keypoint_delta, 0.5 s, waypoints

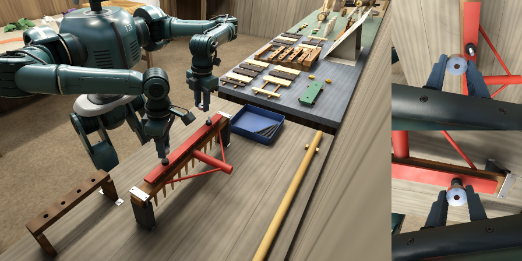R -94 478 528, 1 100 0, -20 0 -98, 29. L 19 463 738, 1 100 1, 65 0 -76, 31. Base. Camera 702, 0 61 79, 100 1 0

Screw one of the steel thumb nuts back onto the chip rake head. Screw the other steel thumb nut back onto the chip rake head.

R500501500494499473505499528 L524516486483499526518500474 B500500500
